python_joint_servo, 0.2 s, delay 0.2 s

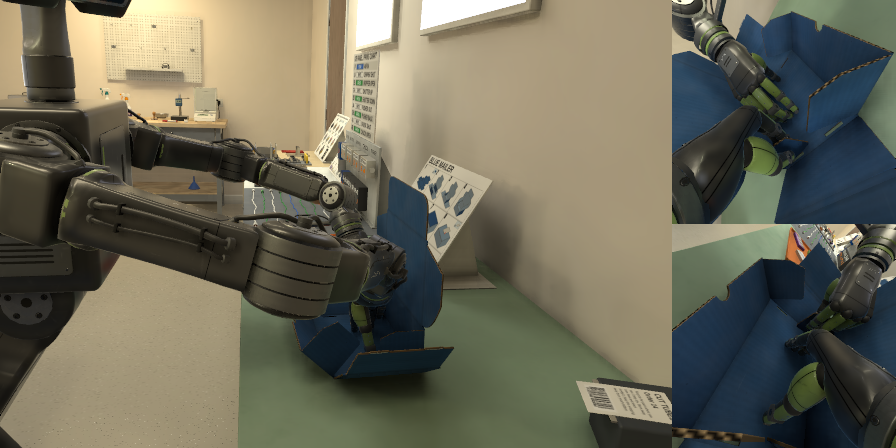R joints 78 23 -98 80 101 -41 -42, 501 14 14, 10 1 -99, 4 100 2, 96, tips 12 -12 123, 21 106 124, 4 108 124, -12 107 122, -29 105 102. L joints 72 45 -86 88 99 -47 -61, 530 142 37, 28 2 -96, -1 100 1, 0, tips 16 -38 124, 22 -51 126, 7 -49 124, -10 -42 56, -22 -41 51. Torso joints 452. Base. Camera 273 -841 473, 19 95 -26, 98 -18 4
right.servo_j([1.353, 0.404, -1.710, 1.401, 1.758, -0.715, -0.731])
right.gripper.move(0.096)
right.move_thumb(0.012, -0.012, 0.123)
right.move_index(0.021, 0.106, 0.124)
right.move_middle(0.004, 0.108, 0.124)
right.move_ring(-0.012, 0.107, 0.122)
right.move_little(-0.029, 0.105, 0.102)
left.servo_j([1.258, 0.783, -1.497, 1.537, 1.724, -0.815, -1.063])
left.gripper.move(0.000)
left.move_thumb(0.016, -0.038, 0.124)
left.move_index(0.022, -0.051, 0.126)
left.move_middle(0.007, -0.049, 0.124)
left.move_ring(-0.010, -0.042, 0.056)
left.move_little(-0.022, -0.041, 0.051)
torso.move(0.452)
base.move(0.000, 0.000, 0.000)

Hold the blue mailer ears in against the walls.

right.servo_j([1.342, 0.390, -1.724, 1.375, 1.757, -0.729, -0.732])
right.move_thumb(0.015, -0.012, 0.123)
right.move_middle(0.004, 0.106, 0.125)
left.servo_j([1.239, 0.734, -1.524, 1.439, 1.778, -0.836, -1.119])
left.move_thumb(0.018, -0.059, 0.115)
left.move_index(0.020, -0.039, 0.120)
left.move_middle(0.005, -0.042, 0.120)
left.move_ring(-0.011, -0.042, 0.057)
left.move_little(-0.021, -0.041, 0.051)
torso.move(0.451)
